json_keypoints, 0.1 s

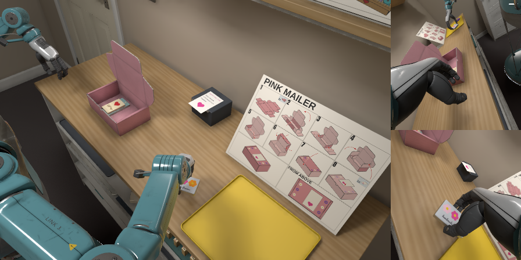R 459 -338 893, 0 -1 -100, 88 48 0, 50, tips 15 13 124, 21 78 125, 4 78 126. L 399 320 973, 0 0 -100, -38 93 0, 39, tips 15 -20 125, 21 -74 125, 4 -74 125. Base. Camera 134 -737 1630, 48 51 -71, 73 -69 0
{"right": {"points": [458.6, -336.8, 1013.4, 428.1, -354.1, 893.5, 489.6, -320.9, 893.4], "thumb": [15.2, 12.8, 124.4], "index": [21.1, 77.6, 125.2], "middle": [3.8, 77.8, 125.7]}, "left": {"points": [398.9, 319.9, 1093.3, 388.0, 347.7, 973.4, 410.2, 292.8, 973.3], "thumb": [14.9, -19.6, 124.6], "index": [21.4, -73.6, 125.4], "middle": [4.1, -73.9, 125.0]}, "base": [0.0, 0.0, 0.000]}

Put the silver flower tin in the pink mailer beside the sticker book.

{"right": {"points": [462.7, -272.5, 1020.7, 441.1, -290.2, 900.7, 484.1, -255.5, 900.6], "thumb": [14.7, 28.8, 122.5], "index": [20.9, 68.1, 124.1], "middle": [4.0, 71.2, 124.5]}, "left": {"points": [398.8, 320.1, 1093.4, 387.9, 347.9, 973.4, 410.2, 292.9, 973.4], "thumb": [15.1, -19.3, 124.3], "index": [21.4, -74.3, 125.5], "middle": [3.9, -74.2, 125.0]}}
